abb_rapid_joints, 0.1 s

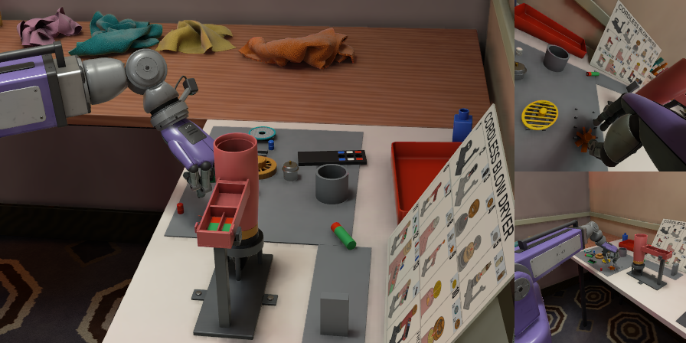R joints -37 92 21 -32 -73 62, 561 276 54, 1 0 -100, 93 -36 1, 23, tips 15 29 122, 24 66 123, 6 67 123, -8 31 79, -18 32 71. Torso joints 498. Base. Camera 1076 -865 795, -31 82 -49, 94 33 -4
MoveAbsJ [-36.9,92.2,20.8,-32.3,-72.8,62.1], vmax, fine, tool0;
g_MoveTo 22.7;
Set_thumb [15.0,28.7,122.3];
Set_index [23.5,66.2,123.0];
Set_middle [6.1,66.7,122.7];
Set_ring [-8.4,31.1,78.6];
Set_little [-18.4,32.3,70.7];
Set_torso [497.7];
Set_base [0.0,0.0,0.0];

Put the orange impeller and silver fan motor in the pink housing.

MoveAbsJ [-37.0,90.3,19.7,-32.6,-71.2,63.3], vmax, fine, tool0;
g_MoveTo 23.1;
Set_thumb [14.9,28.4,122.4];
Set_index [23.5,66.4,123.0];
Set_middle [6.0,67.3,123.1];
Set_ring [-8.4,30.9,78.2];
Set_little [-17.6,32.9,71.0];
Set_base [0.0,0.1,0.0];
